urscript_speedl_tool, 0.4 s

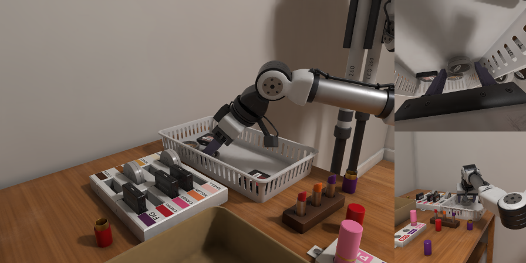R 23 287 624, -55 79 28, -45 0 -90, 66. Camera 316, -1 36 93, 100 3 0

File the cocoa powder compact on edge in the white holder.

speedl(in_tool([0.012, 0.000, 0.016, 0.00, 0.00, 0.00]), a=5)
rq_move(101)
